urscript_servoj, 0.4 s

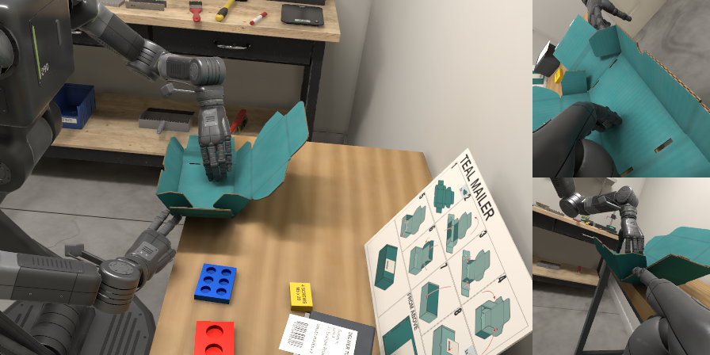R joints 5 63 -34 96 135 -54 -81, 308 -229 829, -13 55 -83, 42 79 45, 96, tips 17 -31 114, 30 143 97, 4 150 106, -10 37 59, -21 38 54. L joints 34 33 -45 110 57 -76 -37, 406 86 872, 19 12 -98, -9 99 10, 96, tips 15 12 123, 21 -101 125, 4 -106 125, -12 -107 122, -28 -103 103. Torso joints 342. Base. Camera 536 -1087 1637, 0 83 -56, 100 5 8
servoj([0.0939, 1.0944, -0.5979, 1.6756, 2.3492, -0.9379, -1.4104]) # right
rq_move(0) # right
set_thumb([0.017, -0.031, 0.114]) # right
set_index([0.030, 0.143, 0.097]) # right
set_middle([0.004, 0.150, 0.106]) # right
set_ring([-0.010, 0.037, 0.059]) # right
set_little([-0.021, 0.038, 0.054]) # right
servoj([0.5941, 0.5697, -0.7773, 1.9217, 1.0012, -1.3340, -0.6529]) # left
rq_move(0) # left
set_thumb([0.015, 0.012, 0.123]) # left
set_index([0.021, -0.101, 0.125]) # left
set_middle([0.004, -0.106, 0.125]) # left
set_ring([-0.012, -0.107, 0.122]) # left
set_little([-0.028, -0.103, 0.103]) # left
set_torso([0.342])
set_base([0.000, 0.000, 0.0000])

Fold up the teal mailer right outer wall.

servoj([0.1950, 0.9807, -0.6300, 1.6565, 2.2752, -0.9742, -1.5424]) # right
set_thumb([0.017, -0.032, 0.115]) # right
set_index([0.021, 0.144, 0.096]) # right
set_middle([0.007, 0.159, 0.096]) # right
servoj([0.6014, 0.5632, -0.8101, 1.9076, 0.9830, -1.3697, -0.6584]) # left
rq_move(27) # left
set_index([0.029, -0.090, 0.128]) # left
set_little([-0.027, -0.104, 0.102]) # left
set_torso([0.341])
set_base([0.000, 0.000, 0.0001])
